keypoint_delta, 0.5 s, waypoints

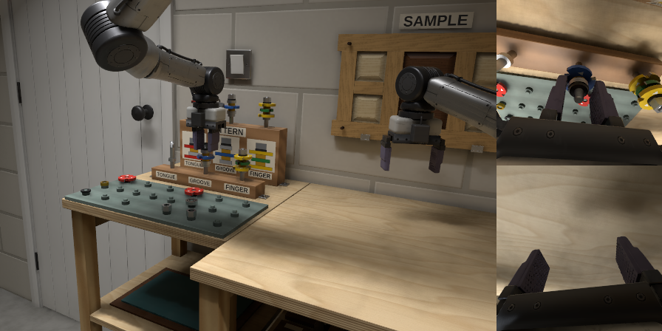R 358 196 856, 0 100 0, 100 0 -8, 94. L -109 210 1077, 0 100 0, 88 0 -47, 34. Base. Camera 325, 1 24 97, 100 -3 0

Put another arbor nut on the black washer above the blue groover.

L480476454497500505503500497 B500500500
